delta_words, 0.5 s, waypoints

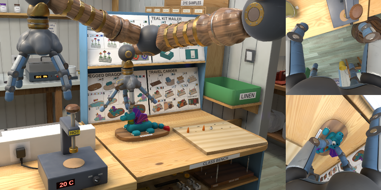R -54 468 1492, 6 100 5, -33 -3 94, 22, tips 0 -20 179, 139 0 164, 0 21 179, -142 0 161. L -300 233 909, 0 100 0, 54 0 84, 195, tips 0 110 179, 110 0 179, 0 -110 179, -110 0 179. Base. Camera 1490, 1 26 97, 100 -4 0

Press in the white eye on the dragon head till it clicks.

R right 1 up 7 away 1 tipnear 2 cw 24 tipleft 4 close 10t500505500i506500494m500495500r496500497 L up 1 away 1 B500500500
